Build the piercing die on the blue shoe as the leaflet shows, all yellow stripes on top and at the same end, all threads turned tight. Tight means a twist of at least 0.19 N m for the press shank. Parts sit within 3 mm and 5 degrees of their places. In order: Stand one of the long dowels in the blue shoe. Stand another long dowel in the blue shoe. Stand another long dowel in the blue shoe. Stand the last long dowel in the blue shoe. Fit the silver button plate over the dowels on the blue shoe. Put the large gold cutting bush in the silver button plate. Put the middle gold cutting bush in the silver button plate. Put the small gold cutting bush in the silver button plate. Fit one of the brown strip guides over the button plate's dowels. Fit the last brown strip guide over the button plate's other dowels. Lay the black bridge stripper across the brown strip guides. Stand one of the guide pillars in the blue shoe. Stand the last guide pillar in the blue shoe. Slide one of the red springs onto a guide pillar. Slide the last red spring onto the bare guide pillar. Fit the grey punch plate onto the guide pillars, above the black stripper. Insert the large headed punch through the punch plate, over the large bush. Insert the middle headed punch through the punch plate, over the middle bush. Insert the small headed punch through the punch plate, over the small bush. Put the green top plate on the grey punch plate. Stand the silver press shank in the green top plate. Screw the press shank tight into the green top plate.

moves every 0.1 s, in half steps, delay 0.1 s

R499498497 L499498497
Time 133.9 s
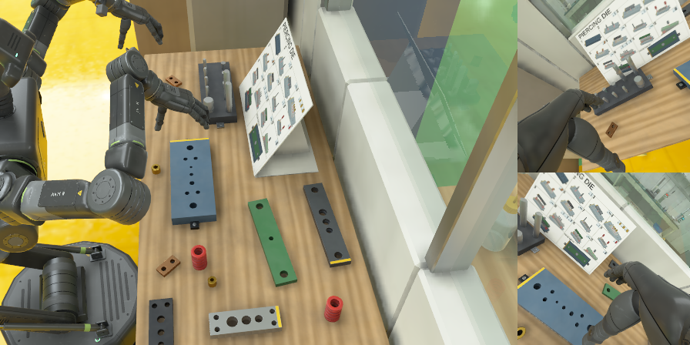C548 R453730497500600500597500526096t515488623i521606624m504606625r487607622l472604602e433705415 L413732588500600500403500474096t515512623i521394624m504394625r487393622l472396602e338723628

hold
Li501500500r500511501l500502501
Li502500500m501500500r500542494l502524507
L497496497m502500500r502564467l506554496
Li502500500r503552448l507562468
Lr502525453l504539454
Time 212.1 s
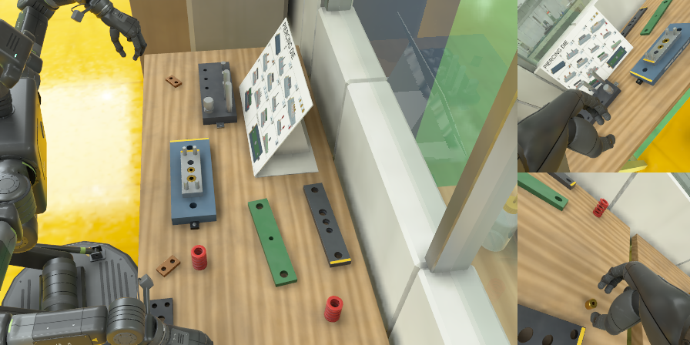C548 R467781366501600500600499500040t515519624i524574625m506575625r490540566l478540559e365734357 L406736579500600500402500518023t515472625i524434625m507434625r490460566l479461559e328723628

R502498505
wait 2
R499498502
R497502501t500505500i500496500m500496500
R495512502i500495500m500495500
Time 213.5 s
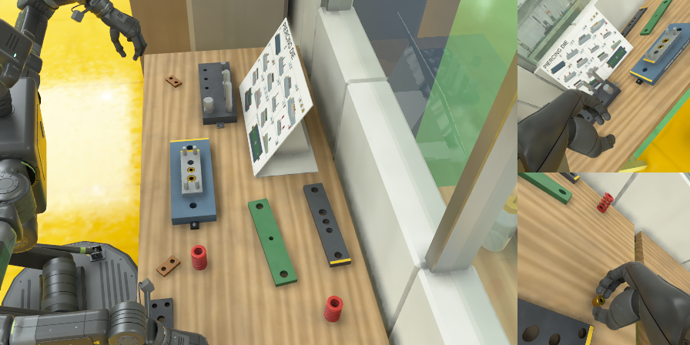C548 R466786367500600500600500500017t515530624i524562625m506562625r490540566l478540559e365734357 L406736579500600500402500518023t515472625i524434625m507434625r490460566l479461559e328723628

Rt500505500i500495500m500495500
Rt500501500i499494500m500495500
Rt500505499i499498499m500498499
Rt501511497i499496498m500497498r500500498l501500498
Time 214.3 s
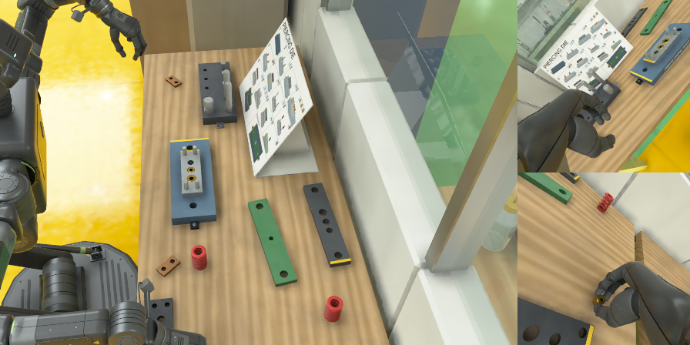C548 R466786367500600500600500500009t515534624i524559625m506559625r490540563l479540557e365734357 L406736579500600500402500518023t515472625i524434625m507434625r490460566l479461559e328723628

R500484513i498491497l500500498
R499468527r500500497l500500498
R495456556
R490450581t501514496i498492498r500501497l500501498
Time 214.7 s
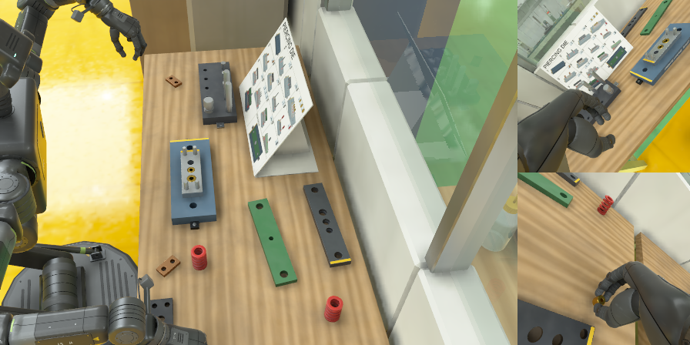C548 R466782370500600500600500500009t515534624i524558625m506558625r490540560l479540554e365734357 L406736579500600501402500518023t515472625i524434625m507434625r490460566l479461559e328723628

R485452607
R483456621
R479464631r499501499l500501498
R476472634
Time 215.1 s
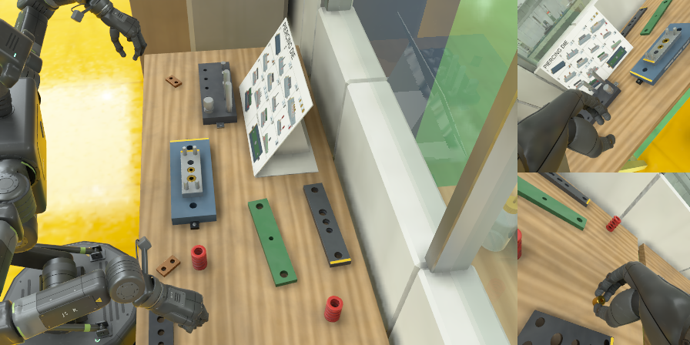C548 R463773392500600500600500500009t515533624i524558626m506558625r491541558l479541552e369734358 L406736579500600501402500518023t515472625i524434625m507434625r490460566l479461559e328723628

R473480635
R472484632502500501500t500515495r500501499
R472486632
R472488632
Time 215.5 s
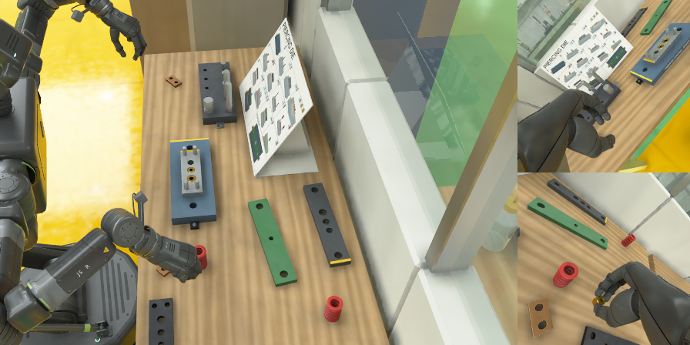C548 R458770416500600500600500500009t515533624i524558626m506558625r490542557l478542551e379734359 L406736580500600501402500518023t515472625i524434625m507434625r490460566l479461559e328723628

R472488634e624508550
R472486634e630496565
R472486632
R472486632
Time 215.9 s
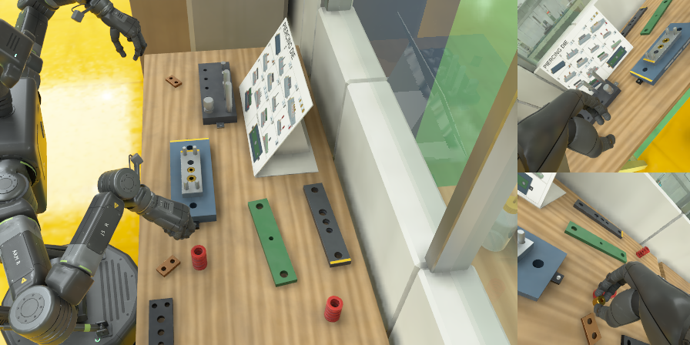C548 R451767446500600500600500500009t515534624i524558626m506558625r490542556l478542551e410735373 L406736580500600501402500518023t515472625i524434625m507434625r490460566l479461559e328723628

R472488634
R472488632e606464631
R477492636e585430632
R486494635e563416635
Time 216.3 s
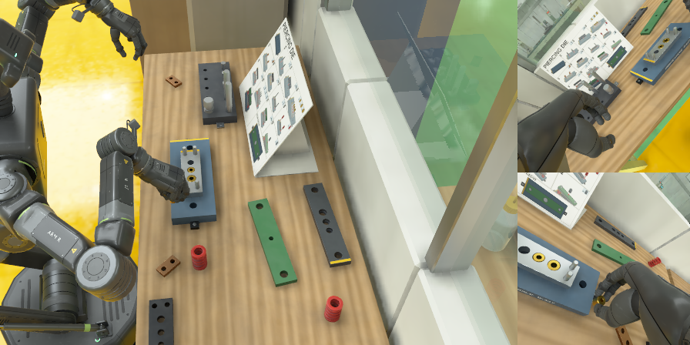C548 R447765470500600500600500500009t515534624i524558626m506558625r490542556l478542551e428732392 L406736580500600501402500518023t515472625i524434625m507434625r490460566l479461559e328723628

R503504630e548446634
R521514622e538482622
R535522599
R540524573
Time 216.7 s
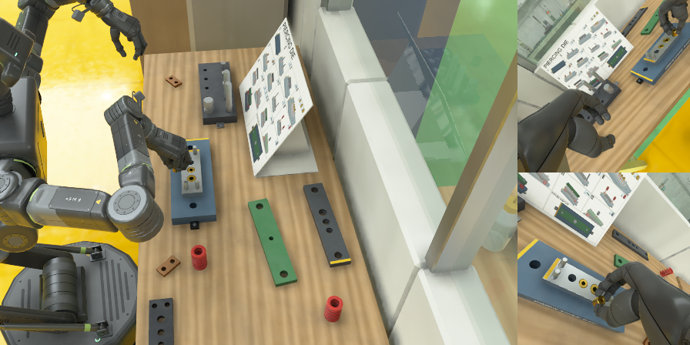C548 R448767500500600499600500500009t515534624i524558626m506558625r490542556l478542551e440721424 L406736580500600500402500518023t515472625i524434625m507434625r490460566l479461559e328723628

R533522546
R523518525
R512512513
hold
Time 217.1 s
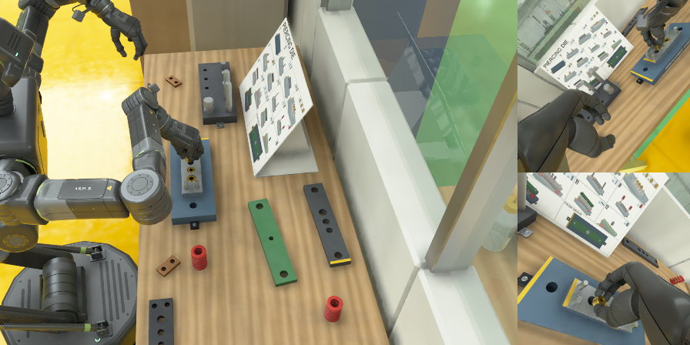C548 R454771509500600500600500500009t514534624i524558626m506558625r490542556l478542551e442724431 L406736580500600500402500518023t515472625i524434625m507434625r490460566l479461559e328723628

hold
hold
hold
hold
R498498493
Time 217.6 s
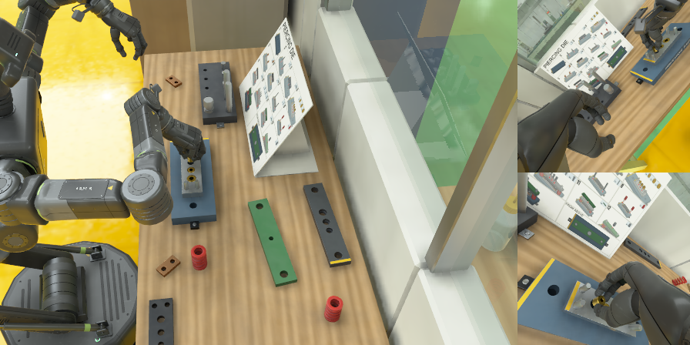C548 R455772509500600500600500500009t514534624i524558626m506558625r490542556l478542551e442724431 L406736580500600500402500518023t515472625i524434625m507434625r490460566l479461559e328723628

R496498492
hold
hold
R499496497
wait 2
R499500497501500496500
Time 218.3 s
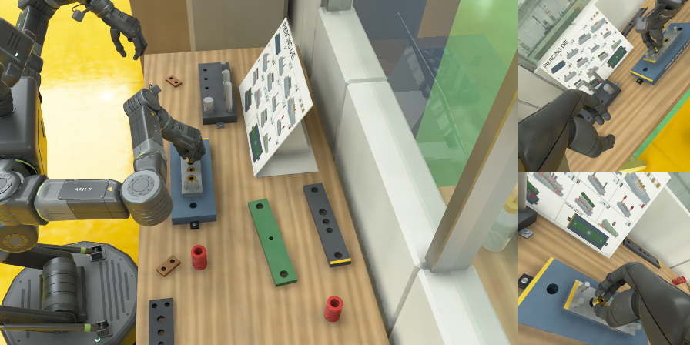C548 R454772509500600500600500500009t514534624i524558626m506558625r490542556l478542551e442724430 L406736580500600500402500518023t515472625i524434625m507434625r490460566l479461559e328723628

R498502499505500493500
R496504499
R499504497501500496500
R499506497
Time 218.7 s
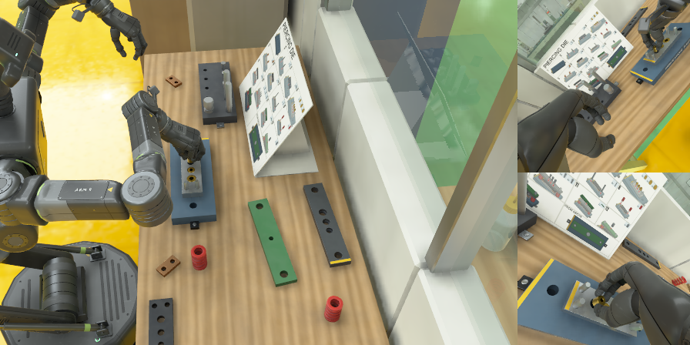C548 R454772509503600502600497500009t514534624i524558626m506558625r490542556l478542551e442725430 L406736580500600500402500518023t515472625i524434625m507434625r490460566l479461559e328723628

R498508499
R498508499
R499508497
R499506497
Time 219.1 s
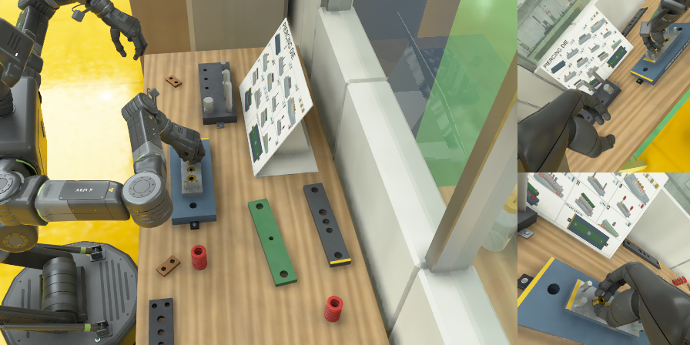C548 R454774509504600502600496500009t514534624i524558626m506558625r490542556l478542551e442726430 L406736580500600500402500518023t515472625i524434625m507434625r490460566l479461559e328723628

hold
hold
hold
R499498497500498500500t500508498i499495498m500496498 L511518517500508500500t500505500i500495500m500495500
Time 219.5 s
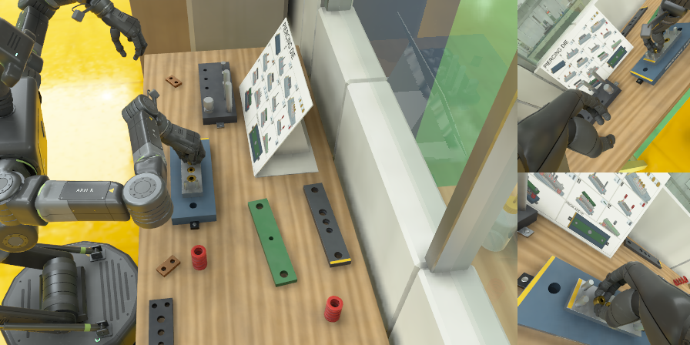C548 R454775509504600502600496500009t514534624i524558626m506558625r490542556l478542551e442726430 L406736580500600500402500518023t515472625i524434625m507434625r490460566l479461559e328723628

R499498497500496500500t500501500i500499500m500499500 L525542537500520500500t500510500i500490500m500490500
R499498497500498500500t500499500i500501500m500501500 L539568563500530500500t500515500i500485500m500485500
R499496497500502500500t500499500i500502500m500502500 L547582576500538500500t500517500i500483500m500483500
Rt500498500i500502500m500502500 L551592584500540500500t500518500i500482500m500482500
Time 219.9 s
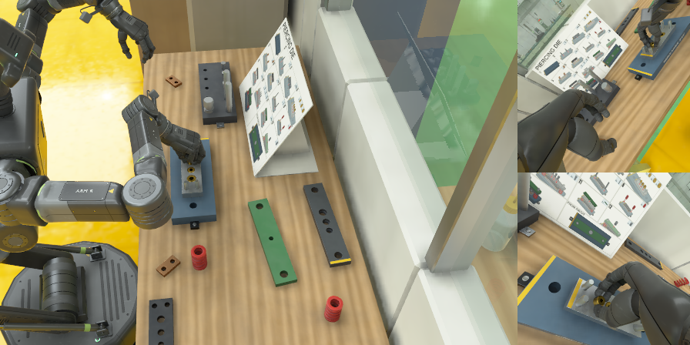C548 R454775509504600502600496501013t514531625i524559626m506559626r490542556l478542551e442726430 L412746589500600500405500533047t515484625i524422625m507422625r490460566l479461559e326729628

R499492496t500498500i500503500m500503500 L555594585501542498500t500513500
R497474490500498500500t500493500i500509500m500508500r500499502l500499501 L554594583501542498500
R495454479500494500500i500509500m500509500r500498506l500498505 L551594577501542498500
R488438449500484500500t501495500l500499504e483468435 L541584563501534498500e548504502
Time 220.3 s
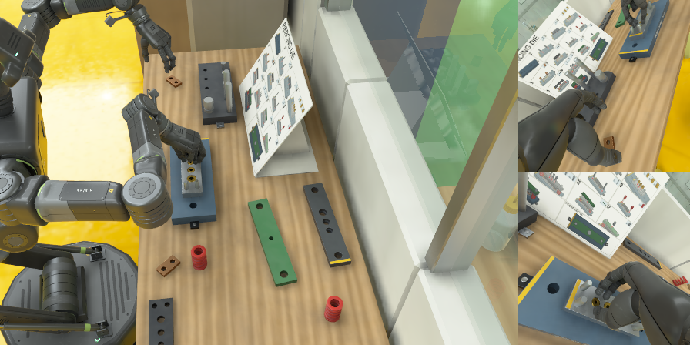C548 R454772508504600502600496501023t514527625i524565626m506565626r490541557l478541551e441724428 L423766607499600499419500559077t515499625i524407625m507407625r490460566l479461559e332732629

R483430417499474502500m501503500l501498504e469468396 L529570549501526498500e544502501
R477428392499464502500r500500502l501499504e453476364 L516552527503518497500
R472430380499460502500r500500502l501499504 L507540511503510499500
R472432376499460502500r500500502l500501503 L501520503
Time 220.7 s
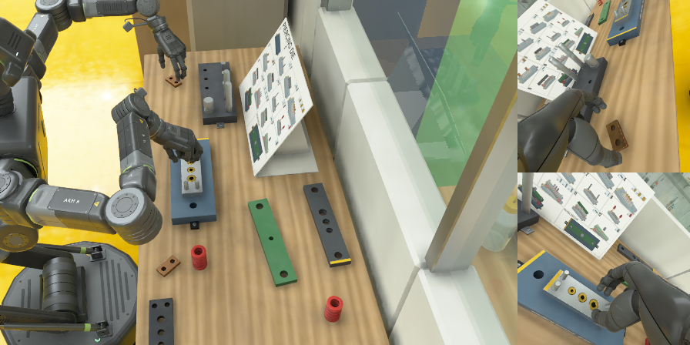C548 R451759491503600502598497521030t515524625i524569626m506569626r490540563l479539557e432720402 L429780616500600500430500572077t515500625i524407625m507407625r490460566l479461559e338733629

R472434376499460504500r500500502l500500501 L500504500
R474436376497460503500r500500502l500500501
R474438382497462501500
R477444396497466501500
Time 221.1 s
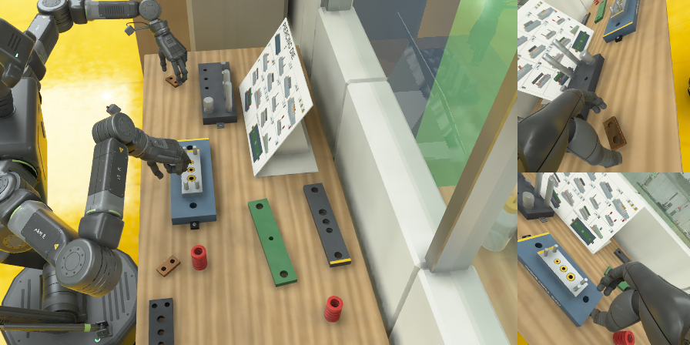C548 R445746466501600501588499547031t515524625i524569626m507569626r490540565l479539559e413724377 L429782616500600500431500572077t515500625i524407625m507407625r490460566l479461559e339733629

R481454415499472502500
R486466438499480502500
R491476459499486502500
R495486479
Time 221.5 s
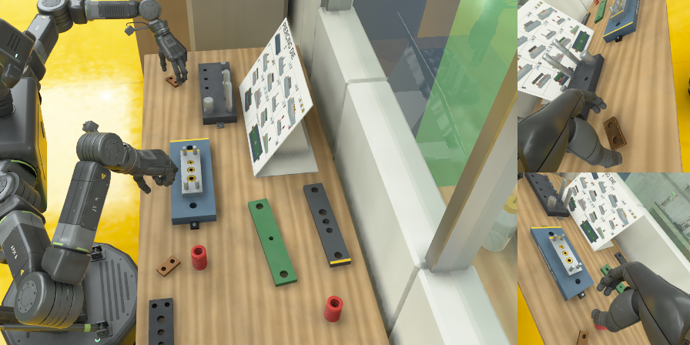C548 R442738452501600501579499561031t515524625i524569626m507569626r490540566l479539560e403727370 L429782616500600500431500572077t515500625i524407625m507407625r490460566l479461559e339733629

R499494491
hold
hold
hold
hold
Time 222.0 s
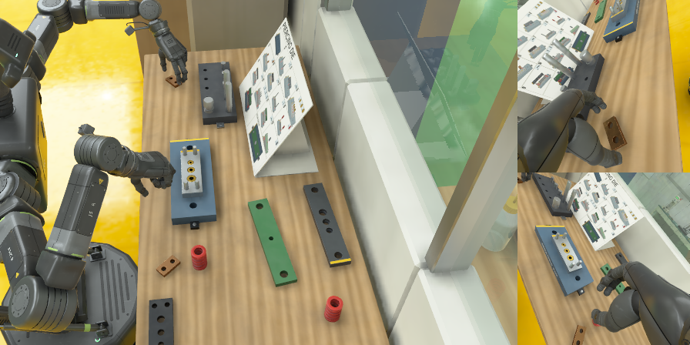C548 R441736449500600501577500564031t515524625i524569626m507569626r490540566l479539560e401728368 L429782616500600500431500572077t515500625i524407625m507407625r490460566l479461559e339733629

hold
R497500501
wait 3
L497510501t500497500i500505500m500505500
L499522504501502498500
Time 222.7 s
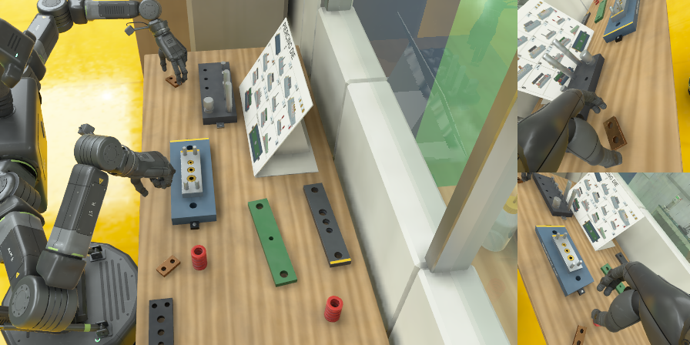C548 R441736449500600501577500564031t515524625i524569626m507569626r490540566l479539560e401727369 L429782616500600500431500572077t515499625i524407625m507407625r490460566l479461559e339733629

L499530504i500505500m500505500
L497526501t500497500i500505500m500505500
L498514499i500505500m500505500
L499504497t500497500i500505500m500505500
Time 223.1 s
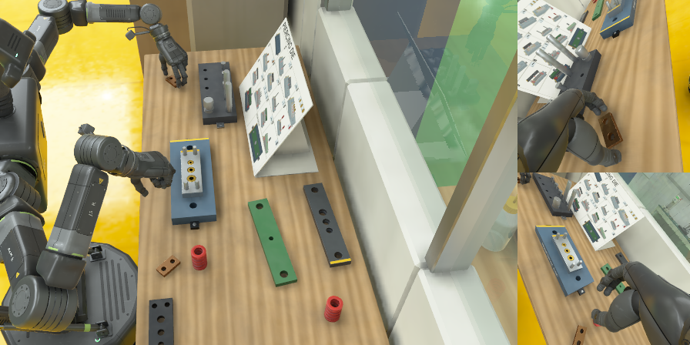C548 R441736449500600501577500564031t515524625i524569626m507569626r490540566l479539560e401727369 L429788617501600500431500573067t515496625i524414625m507414625r490460566l479461559e338735629

Lt500497500i500505500m500505500
Li500505500m500505500
L498498499t500497500i500505500m500505500
Lt500497500i500505500m500505500
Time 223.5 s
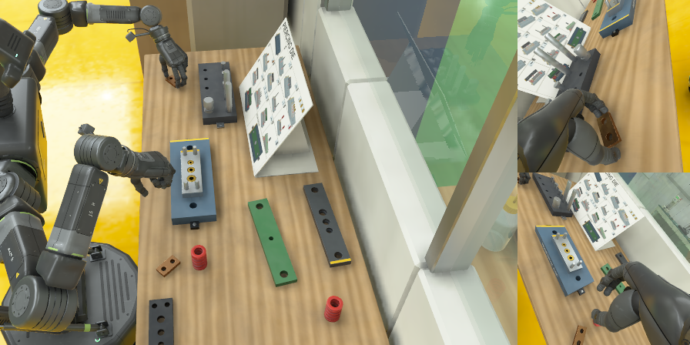C548 R441736449500600501577500564031t515524625i524569626m507569626r490540566l479539560e401727369 L429788617501600500431500573058t515493625i524420625m506419625r490460566l479461559e339735629

Lt500497500i500505500m500505500
Lt500497500i500505500m500505500
Lt500498500i500501500m500502500
Lt500489499i499504499m500504498r500499498l500499499
Lt501481498i499507499m500507498r500500497l501500497
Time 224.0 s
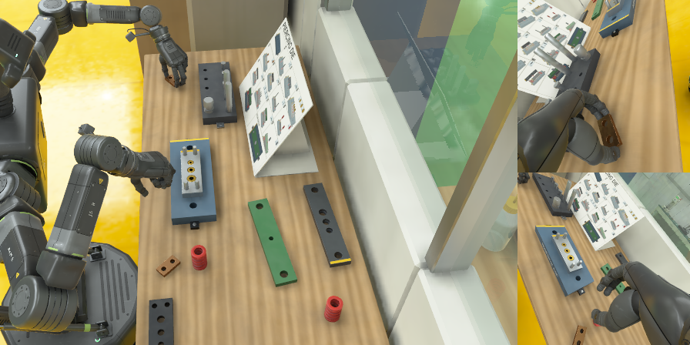C548 R441736449500600501577500564031t515524625i524569626m507569626r490540566l479539560e401727369 L429788617501600500431500573052t515491625i523424625m507423625r490460565l479461559e338735629

Lt501479497i499509498m499509497
Lt501479497i499512498m499511497r500500497l501500497
Lt501479497i499513498m499512497r500500497
Ll500500498
L501496498r500500497l500500498
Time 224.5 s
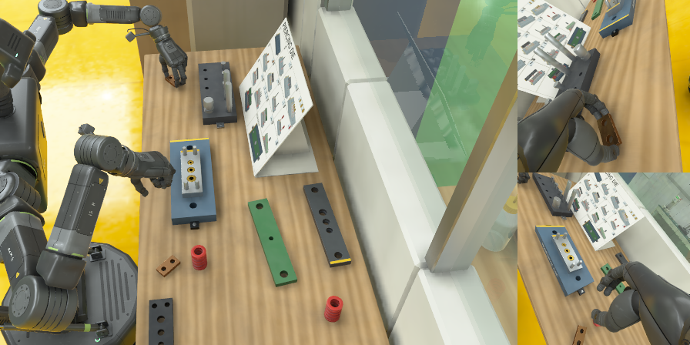C548 R441736449500600501577500564031t515524625i524569626m507569626r490540566l479539560e401727369 L429788617501600500431500573051t515490624i523424625m506424625r490460561l479461555e338735629

hold
Li499511498r500499497l500499498
hold
hold
L501476490500496500500m500510498r500499498l500499499
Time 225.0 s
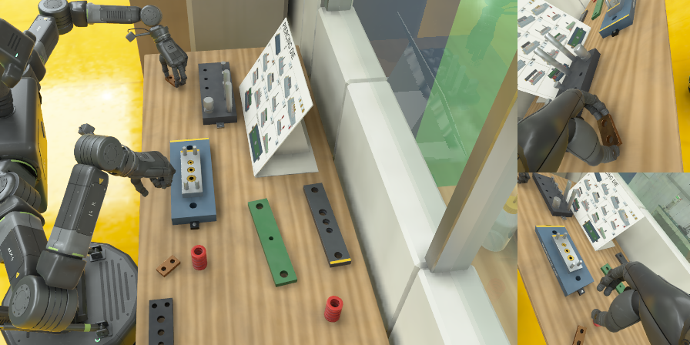C548 R441736449500600501577500564031t515524625i524569626m507569626r490540566l479539560e401727369 L429788617501600500431500573051t515490624i523424625m506424625r490459558l479460553e339735629

L504458478500492500500
L510450448500486500500
L519454417500478500500r499499499l500499499e503480499
L527458389500472500500e516476497
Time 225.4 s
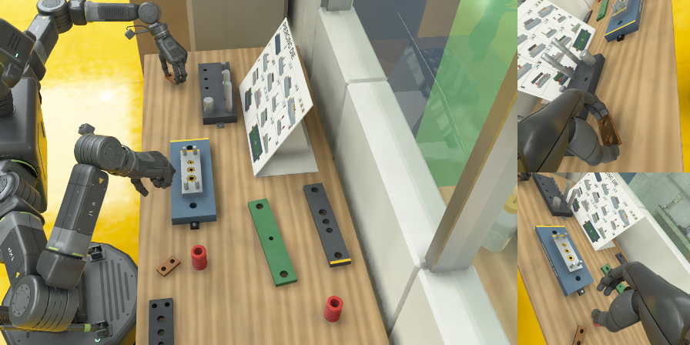C548 R441736449500600500577500564031t515524625i524569626m507569626r490540566l479539560e401727369 L431781610500600500426500567051t515490624i523424625m506424625r490458556l478459552e338732629

L529464377500468500500e529474495
L528472372500466500500
L528472372500464500500
L529470370500464500500
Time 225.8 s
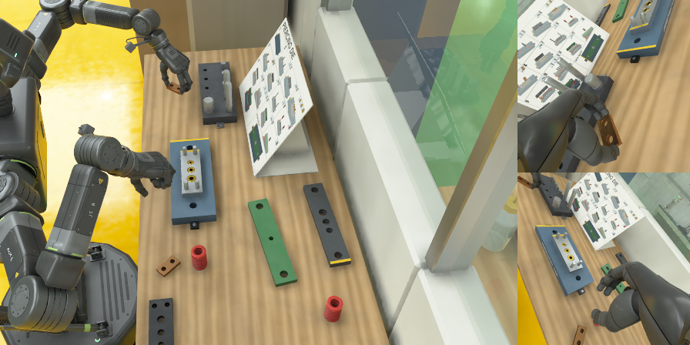C548 R441736449500600501577500564031t515524625i524569626m507569626r490540566l479539560e401727368 L437775585500600501413500549051t515490624i523424625m506424625r490458556l478458551e347727627

L531470371498464499500e587454471
L530470368498464499500e600448457
L530470368498464499500e608442441
L529472370498466499500
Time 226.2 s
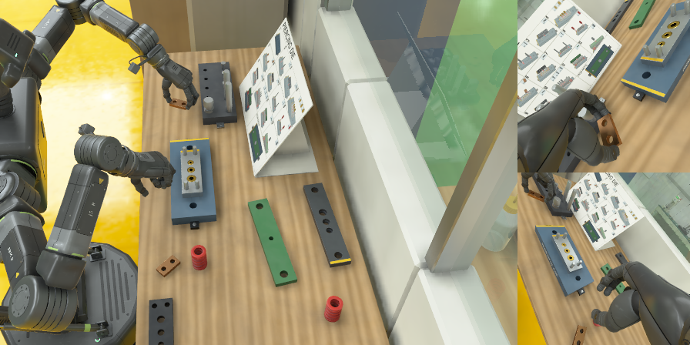C548 R441736449500600501577500564031t515524625i524569626m507569626r490540566l479539560e401727369 L443770562500600501404500529051t515490624i523424625m506424625r490458556l478458551e361720622

L530472373500466500500
L529474377500466500500e606452398
L526478380498466499500e594454391
L521488399498472499500e573468403
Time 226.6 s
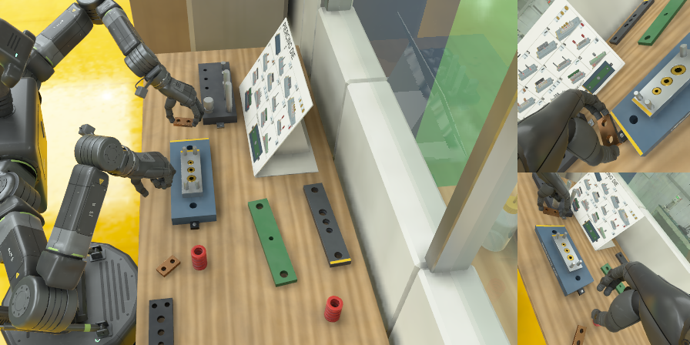C548 R441737449500600500577500564031t515524625i524569626m507569626r490540566l479539560e401727369 L450764533499600501400499503051t515490624i523424625m506424625r490458556l478458551e388707599

L515496421498478499500
L508512452500486500500
L504520476501492498500
L501516492t500478497m500511497r500499500
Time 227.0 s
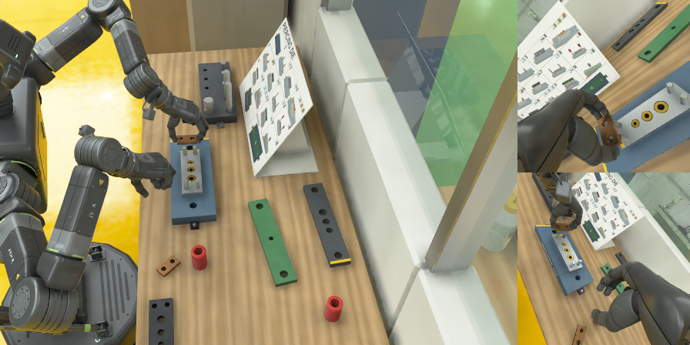C548 R441737449500600501577500564031t515524625i524569626m507569626r490540566l479539560e402727369 L453765518499600500401499489051t515490624i523424625m506424625r490458556l478458551e397706587

hold
L497496501498500499500
hold
L497498501
